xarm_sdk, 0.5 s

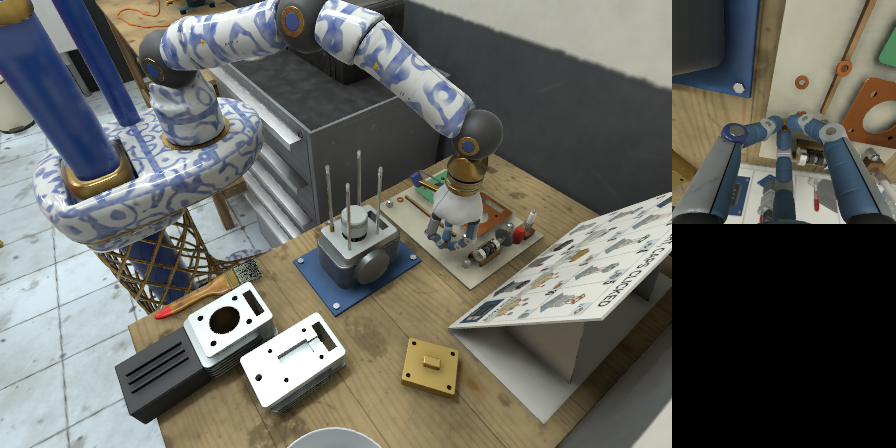R 361 -545 45, 0 0 -100, 96 -29 0, 6, tips 0 -10 147, 10 6 147, -9 5 147. Base. Camera -74 -826 622, 36 58 -73, 82 -56 -4
arm.set_servo_cartesian([361.1, -545.4, 45.4, -179.9, 0.0, 72.9])
arm.set_gripper_position(36)
arm.move_thumb(0.0, -10.5, 146.9)
arm.move_index(10.4, 5.9, 147.0)
arm.move_middle(-9.1, 5.3, 146.7)
base.move(0.0, 0.0, 0.0)

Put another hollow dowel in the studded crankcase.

arm.set_servo_cartesian([343.7, -529.8, 136.7, -179.8, 0.2, 56.9])
arm.set_gripper_position(0)
arm.move_thumb(0.0, -8.2, 146.4)
arm.move_index(7.7, 4.3, 145.6)
arm.move_middle(-6.6, 3.4, 145.5)
